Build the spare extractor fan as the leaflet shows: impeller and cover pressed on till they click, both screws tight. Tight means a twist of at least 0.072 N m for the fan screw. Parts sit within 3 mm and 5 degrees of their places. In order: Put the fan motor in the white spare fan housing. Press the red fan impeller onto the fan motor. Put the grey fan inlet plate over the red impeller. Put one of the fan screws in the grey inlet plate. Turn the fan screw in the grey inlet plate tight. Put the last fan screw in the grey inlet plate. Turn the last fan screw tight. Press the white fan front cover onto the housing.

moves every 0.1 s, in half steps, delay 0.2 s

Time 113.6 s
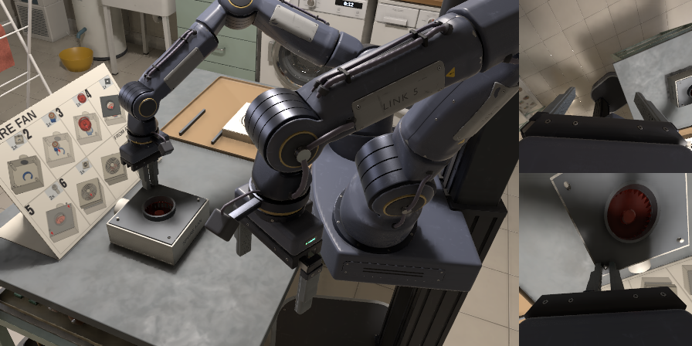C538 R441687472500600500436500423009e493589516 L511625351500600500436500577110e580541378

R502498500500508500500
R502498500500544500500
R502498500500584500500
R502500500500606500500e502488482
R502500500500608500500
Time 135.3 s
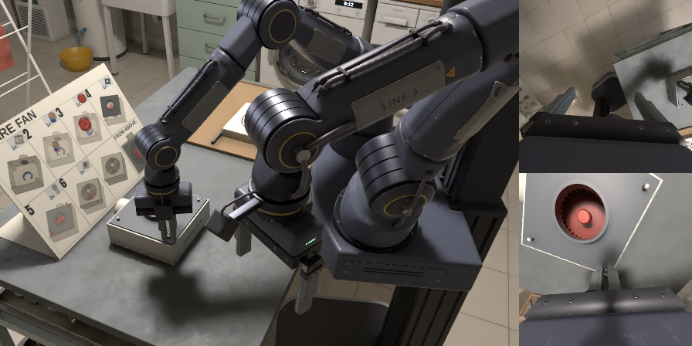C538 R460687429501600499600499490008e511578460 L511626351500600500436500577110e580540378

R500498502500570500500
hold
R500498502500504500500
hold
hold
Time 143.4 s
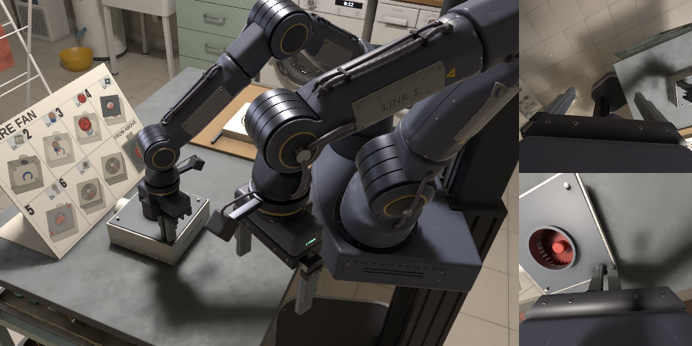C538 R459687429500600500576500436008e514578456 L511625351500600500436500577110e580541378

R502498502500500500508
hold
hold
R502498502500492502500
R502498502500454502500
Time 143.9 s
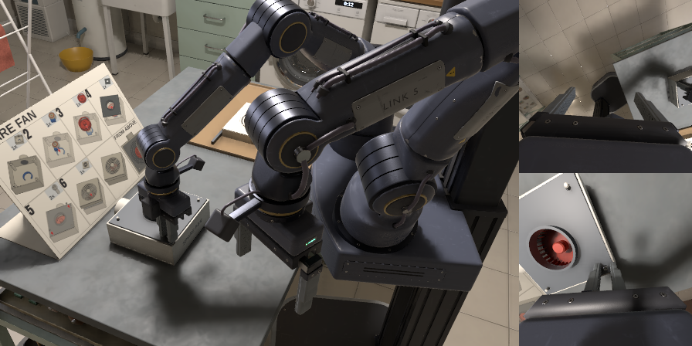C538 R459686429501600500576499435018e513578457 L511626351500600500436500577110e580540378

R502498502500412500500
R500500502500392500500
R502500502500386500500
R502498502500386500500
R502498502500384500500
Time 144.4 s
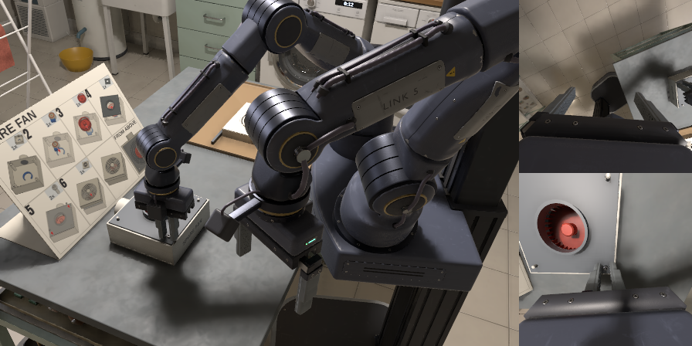C538 R459687429500600500600500490016e510578462 L511626351500600500436500577110e580540378

R502498500498384500500
R504498500500384500500
R502498502500388500500e476510536
R502498502500386500500
R500498502500384500500
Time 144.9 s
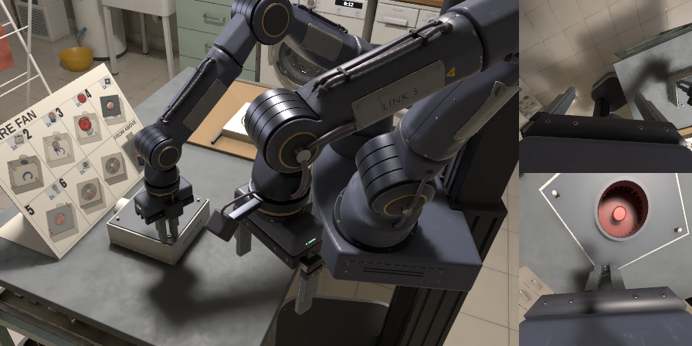C538 R459686429500600500560500580016e504579470 L511626351500600500436500577110e580540378

R502498502500384500500
R504500502500386500500
R502500502500386500500
R502500502500386500500
R502498502500384500500
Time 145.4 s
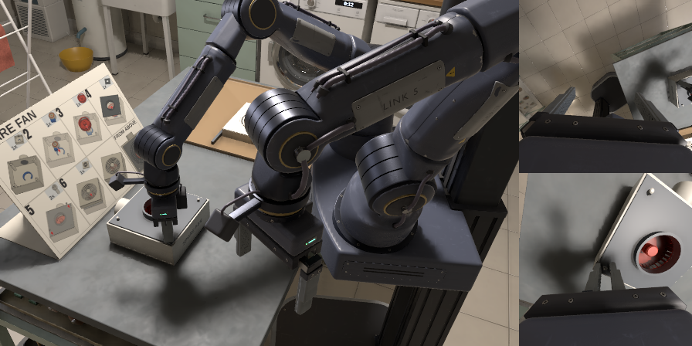C538 R459687429500600500463500593016e499581478 L511626351500600500436500577110e580540378

R502498500500386500500
R502498500500386500500
R502498502500388500500
R502498502500384500500
R502500502500382500500e484526526
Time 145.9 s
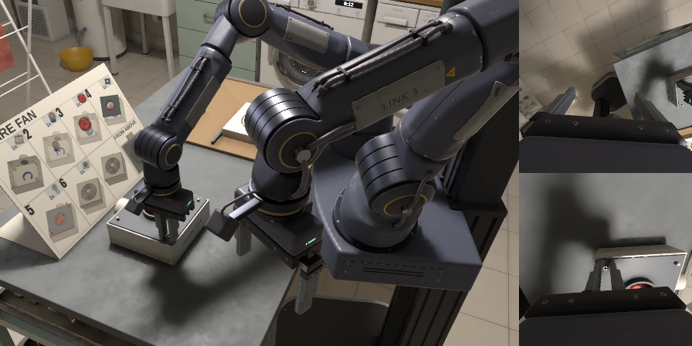C538 R459686429500600500404500527016e496585483 L511626351500600500436500577110e580540378

R502500500500384500500
R502498502500386500500
R502496502498386500500
R502498502498386500500
R502500502500386500500
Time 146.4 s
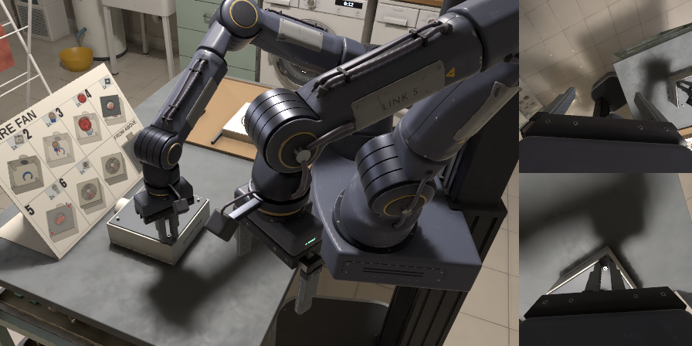C538 R459686429500600500435500424016e492591490 L511626351500600500436500577110e580541378

R502500500500384500500
R502498500500394500500
R502498502500428500500
hold
hold
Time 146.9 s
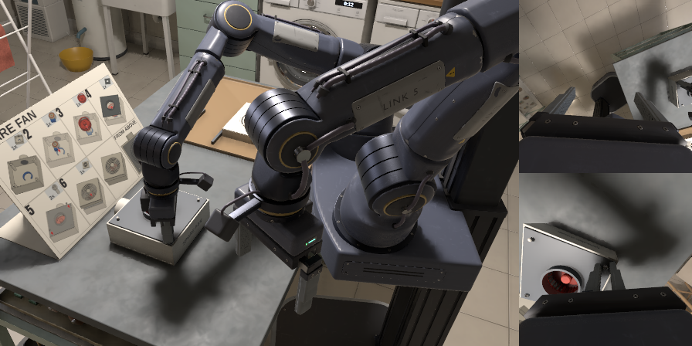C538 R459686429500600500518500402016e490595492 L511626351500600500436500577110e580541378

R502498502498500500484
hold
hold
hold
hold
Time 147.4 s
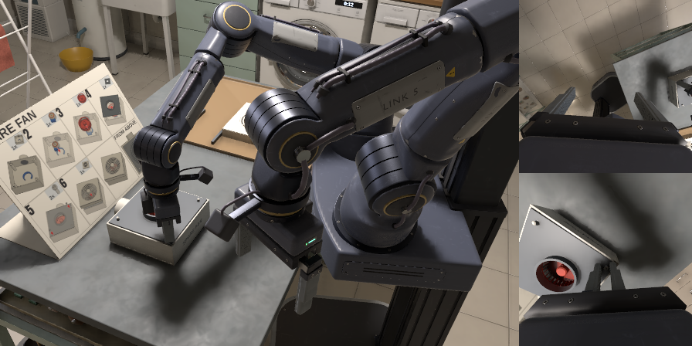C538 R459686429500600500531500405014e490595493 L511626351500600500436500577110e580541378

hold
R502500502500508502500
R502500502500546502500e500498496
R502500502500586500500
R502500502500608500500
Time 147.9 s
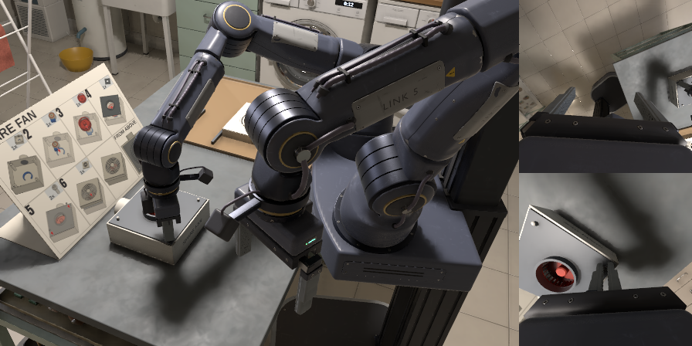C538 R459686429500600499526499403008e490595493 L511625351500600500436500577110e580541378

R502500502502612500500
R502500502502616500500
R502500502500618500500
R502500502500618500500e508486482
R502500502500616500500
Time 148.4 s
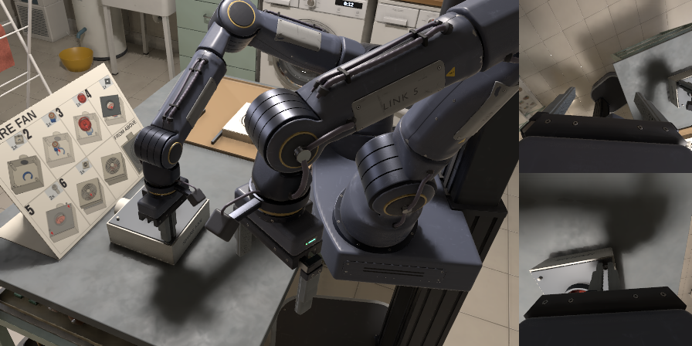C538 R459686429500600500435500424008e493589489 L511626351500600500436500577110e580540378

R502500502500614500500
R502500502500614500500
R502500502500614500500
R502500502502616500500
R502500502500616500500
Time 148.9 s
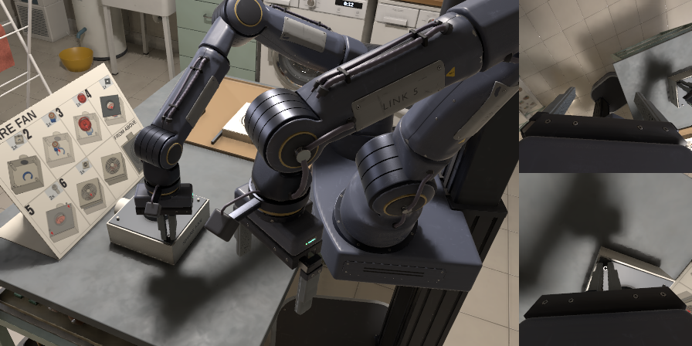C538 R459686429500600500401500516008e496585483 L511626351500600500436500577110e580540378

R502500502500616500500
R502500502500614500500
R502500502500612500500e512492476
R502500502500616500500
R502500502500616500500
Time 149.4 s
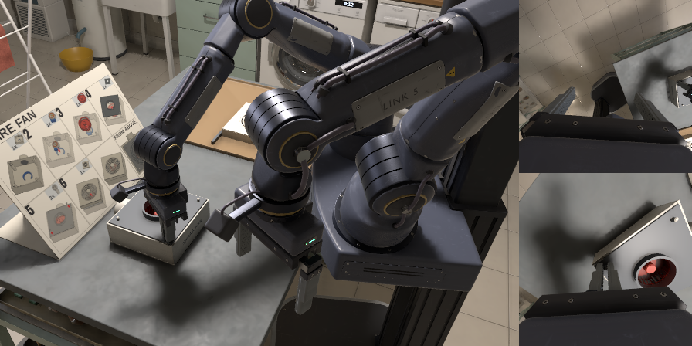C538 R459687429500600500461500592008e500581477 L511626351500600500436500577110e580540378

R502500502500614500500
R502500502500614500500
R502500502500614500500
R502500502502616500500
R502500502502616500500
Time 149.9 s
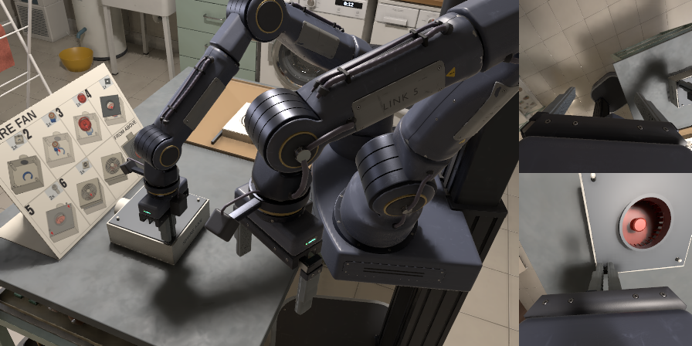C538 R459687429500600500559500581008e505578469 L511626351500600500436500577110e580541378

R502500502500616500500
R502500502500612500500
R502500502500616500500e518500470
R502500502502614500500
R502500502502608500500
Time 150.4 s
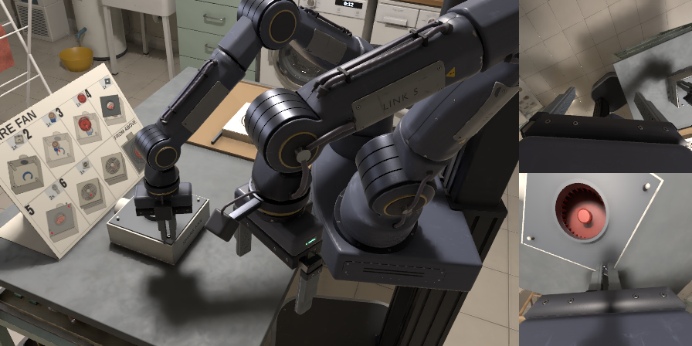C538 R459687429501600499600499492008e510578461 L511626351500600500436500577110e580540378

R502500502502566500500
R502500502500526502500
hold
hold
R502500502500498500510
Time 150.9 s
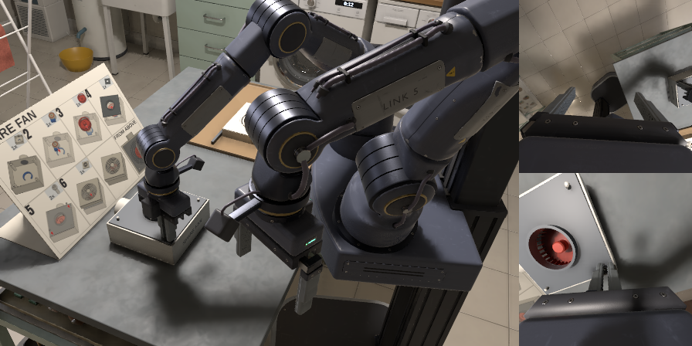C538 R459687429500600499576500435008e513578457 L511626351500600500436500577110e580540378

R502500502500498500508
hold
hold
R502498502500500500500
hold
R502496500500492500500
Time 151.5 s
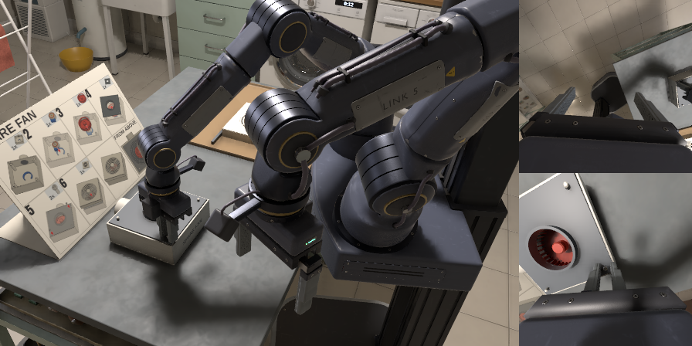C538 R459687429500600500577500436016e513578457 L511626351500600500436500577110e580540378

R502498500500454500500
R502498502500414500500
R500498502500390500500
R502498502500384500500
R502500502500386500500
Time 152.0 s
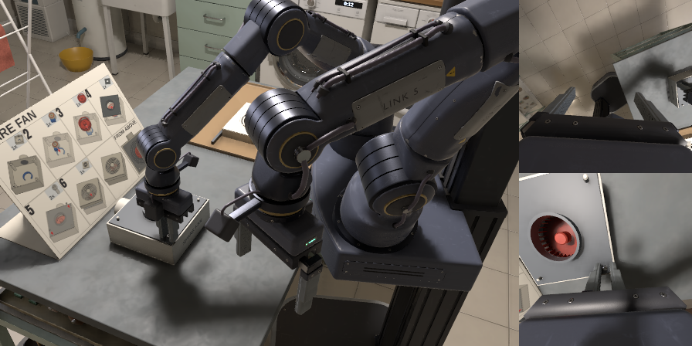C538 R459687429500600500596500471016e511578461 L511626351500600500436500577110e580540378

R502500502498388500500e476504538
R502498502498386500500
R502498502500384500500
R502498500500386500500
R502498500500384500500
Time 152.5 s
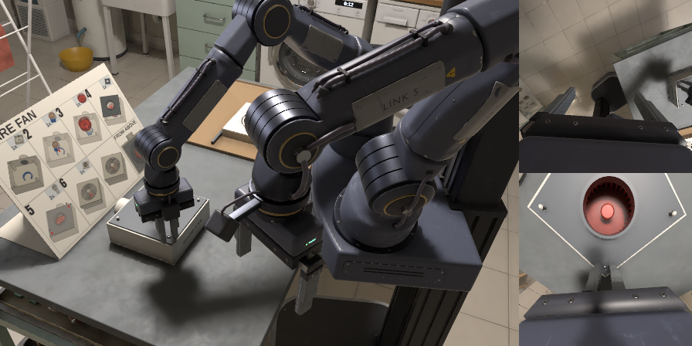C538 R459687429500600500575500566016e505578469 L511626351500600500436500577110e580540378

R502498502500386500500
R504500502500386500500
R502500502500386500500
R502500502500384500500e478518534
R502498502500384500500
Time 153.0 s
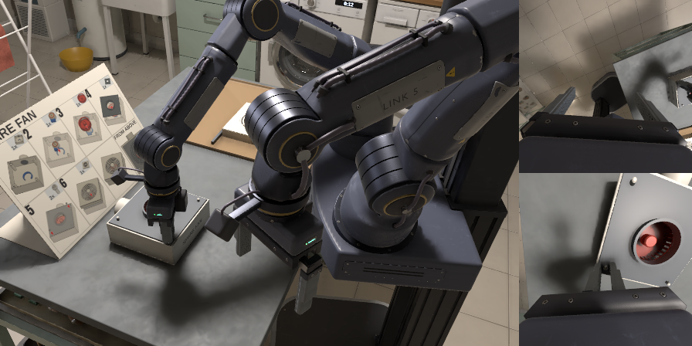C538 R459687429500600500483500598016e500581476 L511626351500600500436500577110e580540378

R502498502500388500500
R502498500500388500500
R502498502500386500500
R502498502500386500500
R502498502500384500500
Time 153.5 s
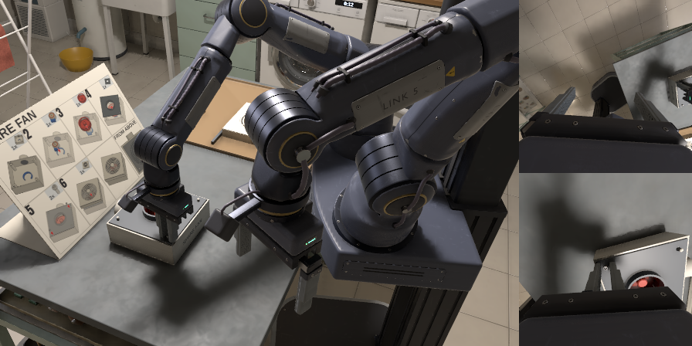C538 R459687429500600501407500537016e496585483 L511626351500600500436500577110e580540378

R502500502500386500500
R502500500498384500500
R502498502498384500500
R502498502500386500500
R502498500500386500500e488528520
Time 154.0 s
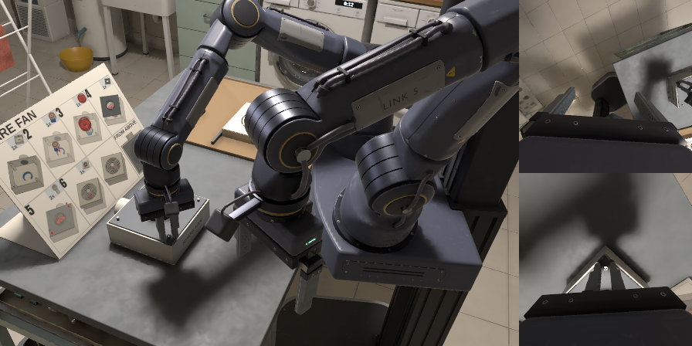C538 R459687429500600500421500439016e493590489 L511626351500600500436500577110e580540378

R502500500500384500500
R502498502500386500500
R502498502500394500500
R502498502500428500500
hold
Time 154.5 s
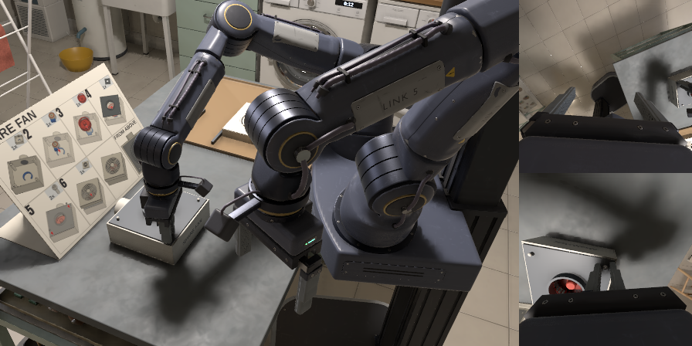C538 R459687429500600500510500400016e490595493 L511626351500600500436500577110e580541378

hold
R502498502498500500484
hold
hold
hold
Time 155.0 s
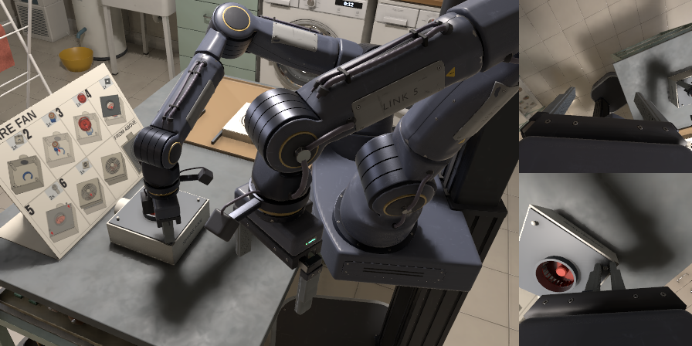C538 R459687429500600500531500405016e490596494 L511626351500600500436500577110e580541378

hold
hold
R502500500500508500500
R502500500500546500500
R502500500500586500500
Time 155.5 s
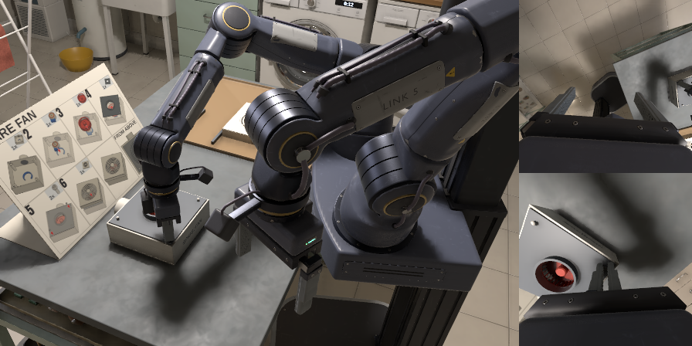C538 R459687429500600499530499405008e490596494 L511626351500600500436500577110e580541378

R502500500500610500500e506484486
R502500502502614500500
R502500502502616500500
R502500502502614500500
R502500502500616500500
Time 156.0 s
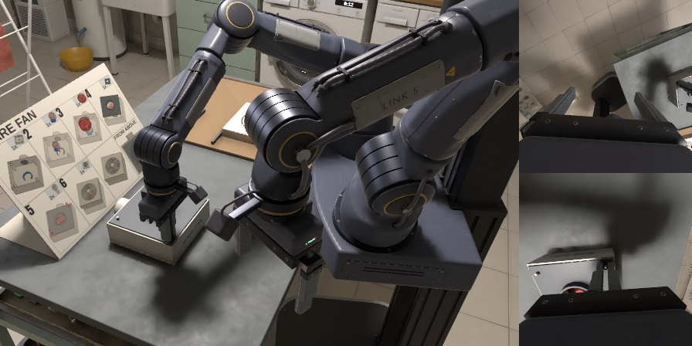C538 R459687429500600500444500417008e492591490 L511626351500600500436500577110e580540378

R502500502500614500500e510484482
R502500502500616500500
R502500502502616500500
R502500502502616500500
R502500502502616500500
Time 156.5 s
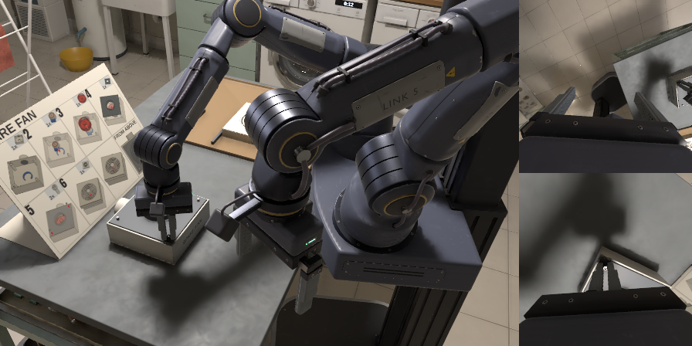C538 R459687429500600500400500495008e494587486 L511626351500600500436500577110e580540378

R502500502500614500500e512488480
R502500502500614500500
R502500502500616500500
R502500502500616500500
R502500502502614500500
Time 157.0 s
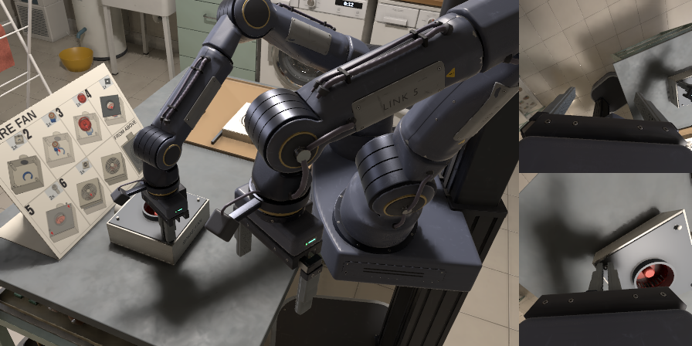C538 R459687429501600500453500588008e499582479 L511626351500600500436500577110e580541378

R502500502502616500500
R502500502502614500500
R502500502500612502500
R502500502500612502500e516492472
R502500502500614500500
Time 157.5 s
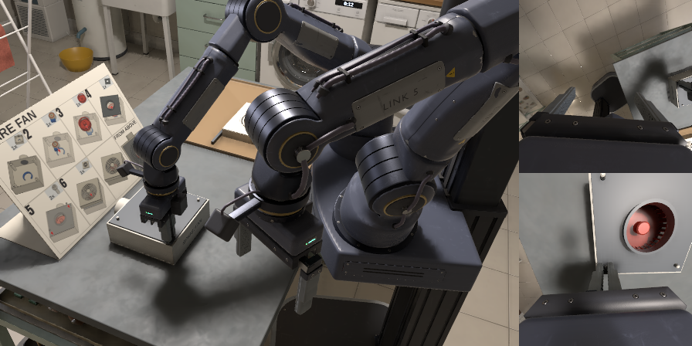C538 R459687429501600500542500591008e503580472 L511626351500600500436500577110e580541378

R502500502500616500500
R502500502502614500500
R502500502502614500500
R502500502500614500500
R502500502500614500500
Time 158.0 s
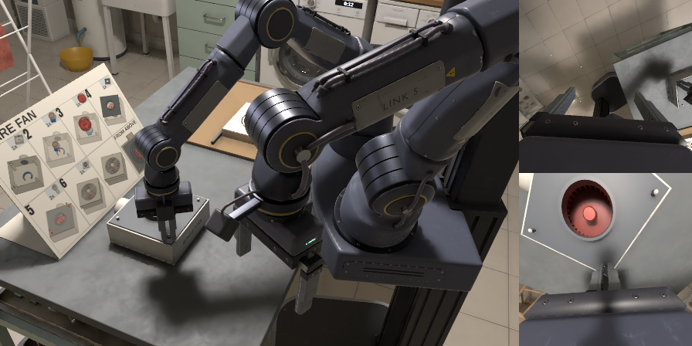C538 R459687429501600500600499501008e509578463 L511626351500600500436500577110e580540378

R502500502502606500500
R502500502502568500500
hold
hold
hold
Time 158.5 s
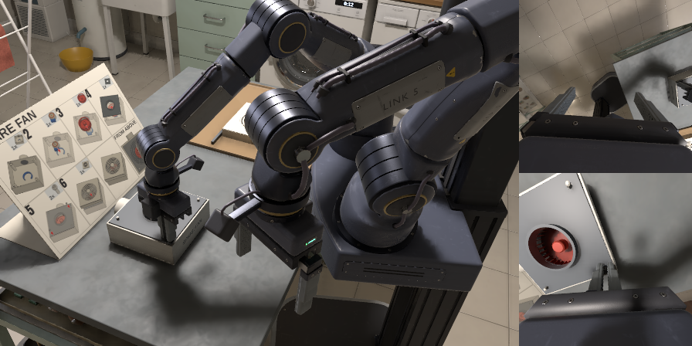C538 R459687429501600500576499435008e513578457 L511626351500600500436500577110e580540378

R502500502500500502510
R502500502500500502508
hold
hold
R502498500500474500500
R502498500500432500500e482498526
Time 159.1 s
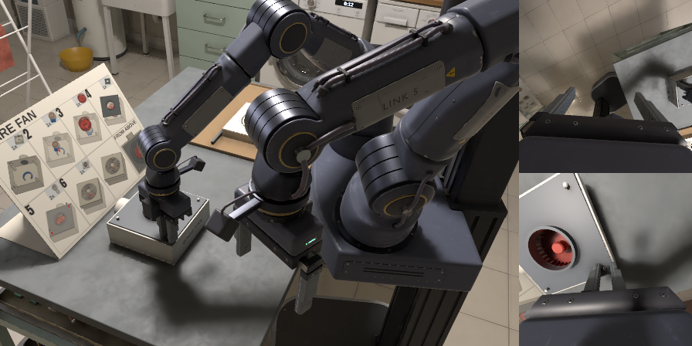C538 R459687429500600500576500435016e513578457 L511626351500600500436500577110e580540378

R502498502500400500500
R502498502498386500500
R502498500500384500500
R502498500500386500500
R502498502500388500500
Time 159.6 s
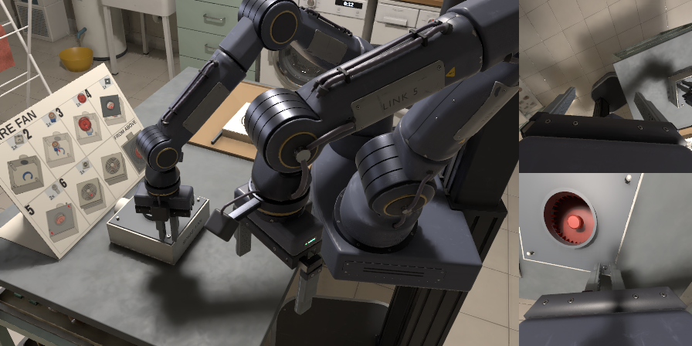C538 R459687429500600500599500512016e508578464 L511626351500600500436500577110e580540378

R502498502500386500500
R502498502500384500500
R502498502500386500500
R502498502500386498500
R502498502500386498500
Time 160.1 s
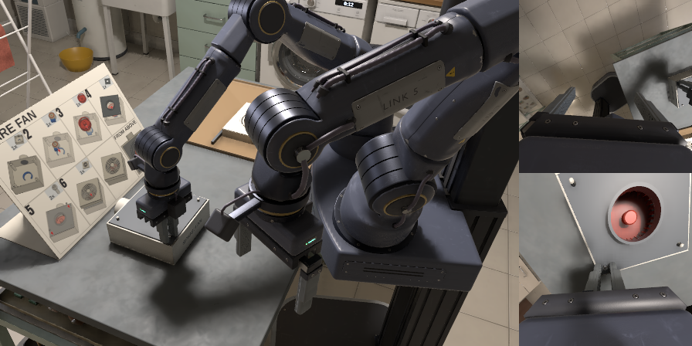C538 R459687429500600500551500586016e504579470 L511626351500600500436500577110e580540378

R502500502500384500500
R502500502498384500500
R502498502498386500500e480518532
R502498502500384500500
R502498502500384500500
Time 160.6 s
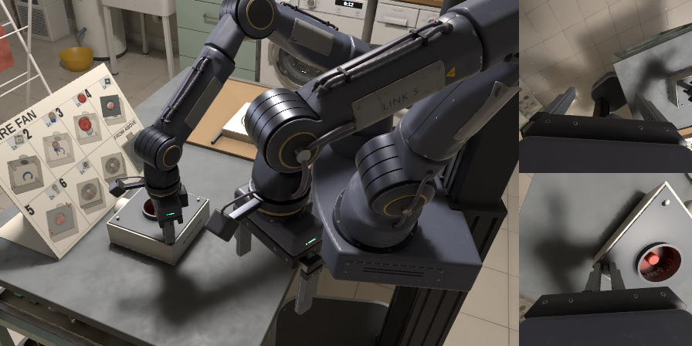C538 R459687429500600500445500584016e498582479 L511626351500600500436500577110e580541378

R502498500500386500500
R500498500500386500500
R502500502500388500500
R502500502498386500500
R504500502498384500500e486522526
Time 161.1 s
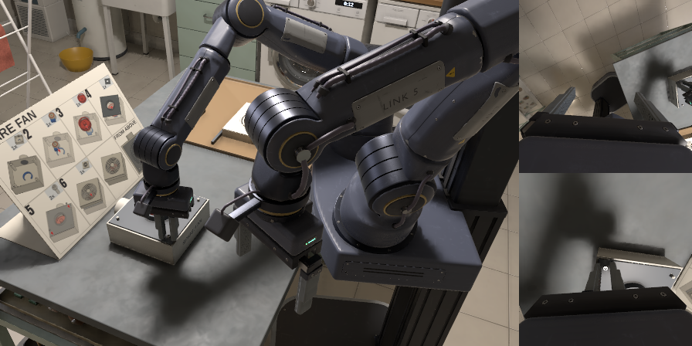C538 R459687429500600501400500496016e495587485 L511626351500600500436500577110e580541378

R502498502500386500500
R502498502500384502500
R502498500500386502500
R502498502500384500500
R502498502500386500500e488526520
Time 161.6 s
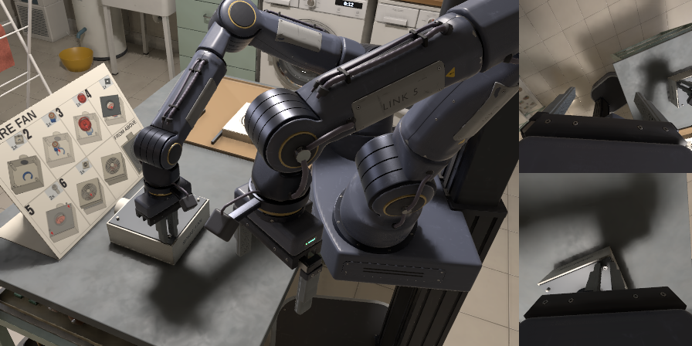C538 R459687429500600500443500418016e492591489 L511626351500600500436500577110e580541378

R502498502498384500500
R502500502498410500500
R502500500500454500500
R502498500500488500500
R502498500500498500500
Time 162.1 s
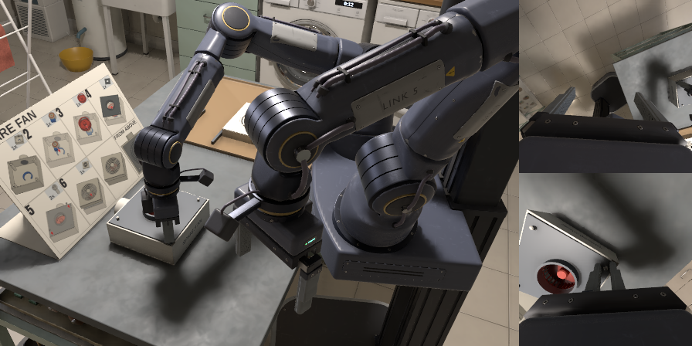C538 R459687429500600500528500404016e490596494 L511626351500600500436500577110e580540378

R502498502500500500484
hold
hold
hold
hold
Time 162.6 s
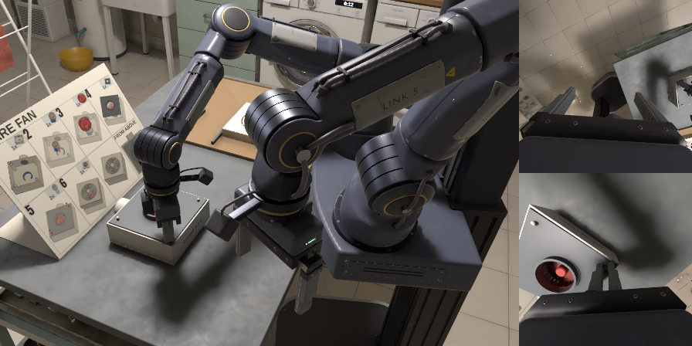C538 R459687429500600500531500405008e490596494 L511626351500600500436500577110e580540378

hold
R502498502500524500500
R502498502500568500500
R502498502500602500500
R502498502500612500500
R502498502500614500500
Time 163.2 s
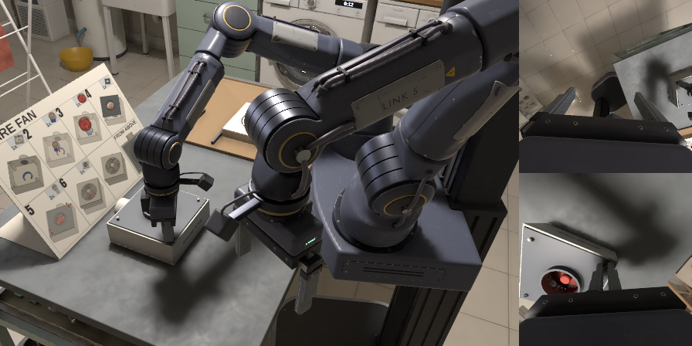C538 R459687429500600500500500400008e490595493 L511626351500600500436500577110e580540378

R502498502500616500500e508484484
R502498502502614500500
R502498502502614500500
R502498502502616500500
R502498502500614500500
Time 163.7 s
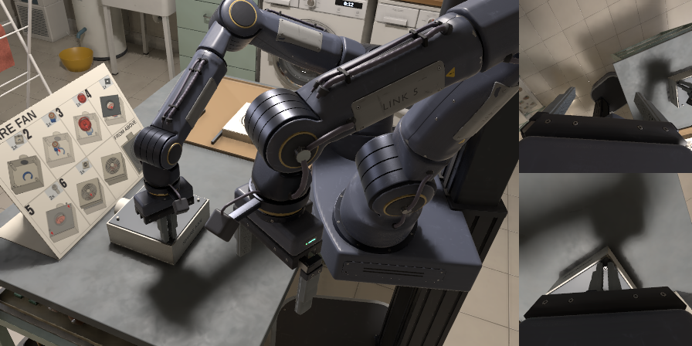C538 R459687429500600500410500456008e493589488 L511626351500600500436500577110e580541378

R502498502500614500500e510484480
R502498502500616500500
R502498502502616500500
R502498502502616500500
R502498502500614500500
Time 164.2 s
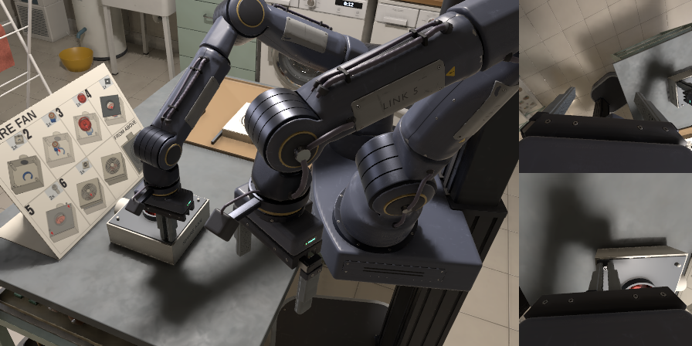C538 R459687429500600500416500554008e497584482 L511626351500600500436500577110e580540378

R502498502500616500500
R502498502500614500500e514490474
R502498502502614500500
R502498502502614500500
R502498502502616500500
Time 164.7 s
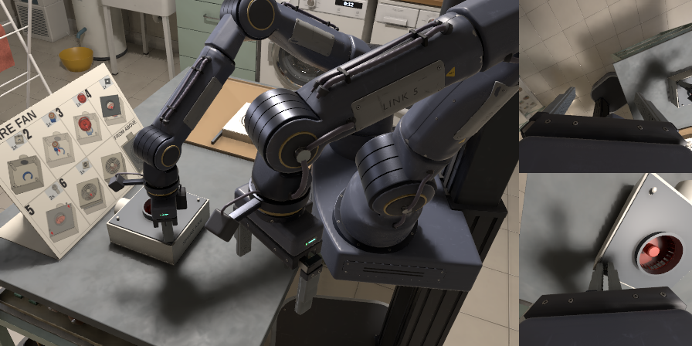C538 R459687429501600500502500600008e501581475 L511626351500600500436500577110e580541378

R502498502500616502500
R502498502500614502500
R502498502500612500500e518494472
R502498502500616500500
R502498502502614500500
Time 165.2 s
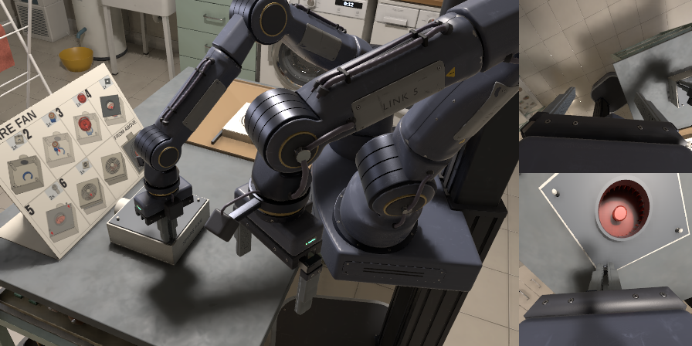C538 R459687429501600500586500550008e506578467 L511626351500600500436500577110e580541378

R502498502502614500500
R502498502502616500500
R502498502500612500500e518502472
R502498502500592500500
R502498502500548500500
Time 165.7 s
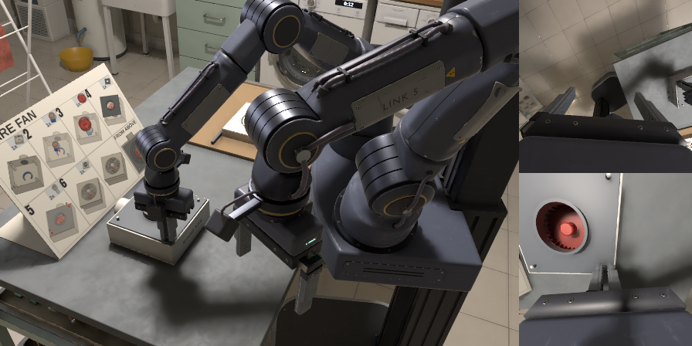C538 R459687429500600500588499453008e511578459 L511626351500600500436500577110e580541378

R502498502500476500500
hold
hold
hold
hold
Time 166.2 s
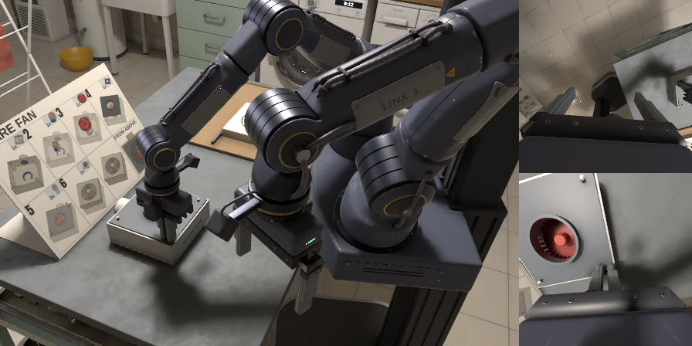C538 R459687429500600500586500449008e512578459 L511626351500600500436500577110e580541378

R502498502500500500510
R502498502500500500508
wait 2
R502498502500480500500
R502498502498438500500
R502498502498404500500
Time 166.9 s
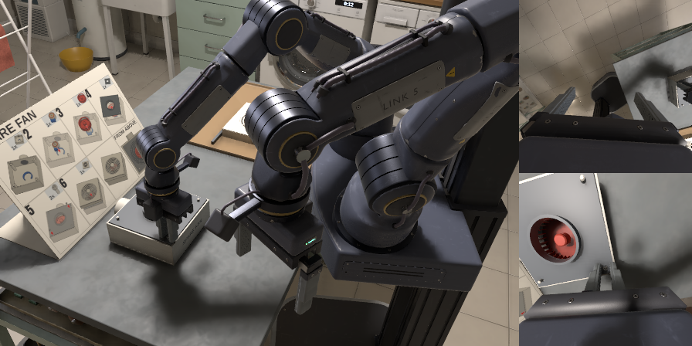C538 R459687429500600500587500450016e511578459 L511626351500600500436500577110e580541378

R502498502500392500500
R502498500500388500500
R502498500498390500500
R502498502498392500500
R502498502500390502500
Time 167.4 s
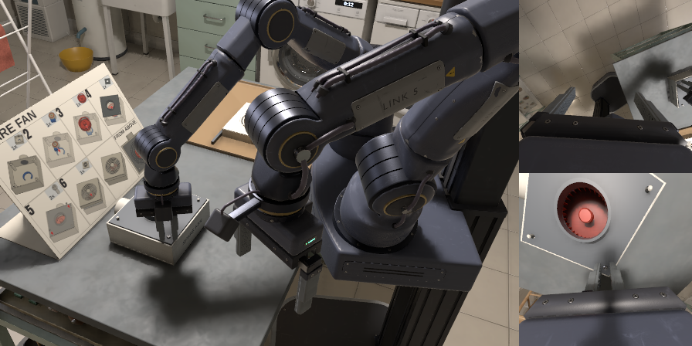C538 R459687429501600500597499524016e507578465 L511626351500600500436500577110e580541378

R502498502500388502500
R502498500500388500500
R502500502500390500500
R502500502500390500500
R504498502500390500500e478516534
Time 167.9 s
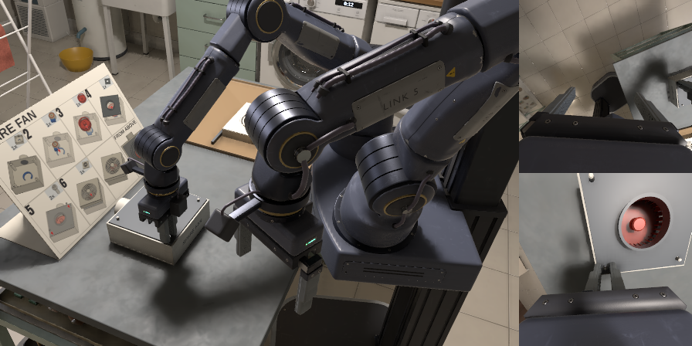C538 R459687428500600500524500597016e502580473 L511626351500600500436500577110e580541378

R502498502500388500500
R502498502500390500500
R502498502500390500500
R502498502500390500500
R502498502500388500500
